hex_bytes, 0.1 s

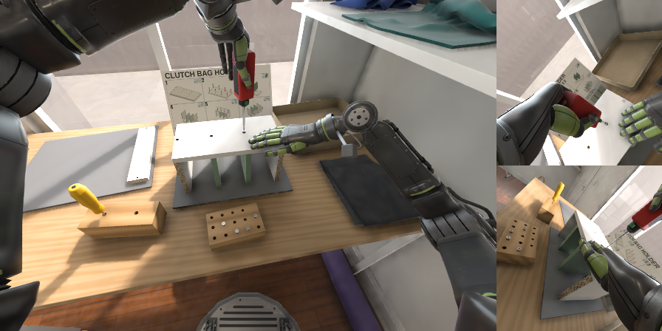R 102 389 383, -22 97 7, -94 -24 23, 30, tips 55 104 74, 27 143 97, 4 154 101, -18 145 97, -40 123 85. L -19 188 468, 3 100 2, -20 2 -98, 26, tips 40 -28 121, 16 -73 125, 3 -64 123, -12 -58 120, -28 -64 109. Base. Head 0 47. Camera 526, 0 73 68, 100 0 0

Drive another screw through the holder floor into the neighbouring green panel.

800800800800800800D788008008008008008008008008008008008008008008007FF7FF809800800800E3180080080080080080080780E7FF8007E9810800800800800800800800800
